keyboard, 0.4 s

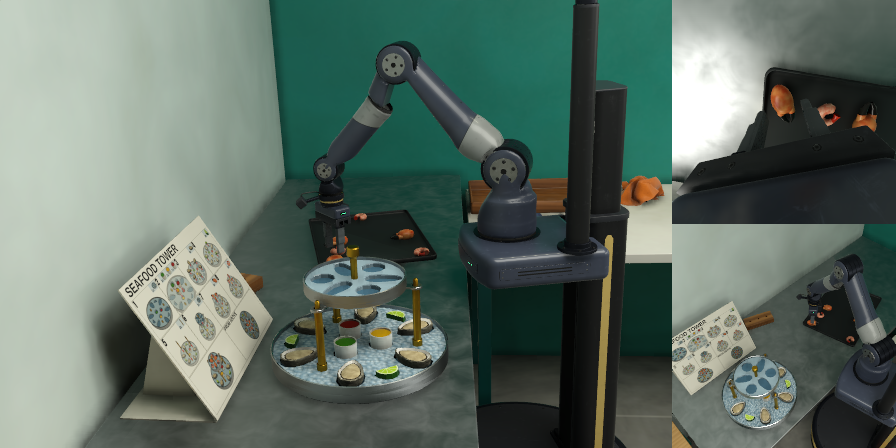R -50 702 1916, 0 100 0, -52 0 85, 49. Base. Camera 761, -2 32 95, 100 7 0

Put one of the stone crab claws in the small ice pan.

> f1 s1
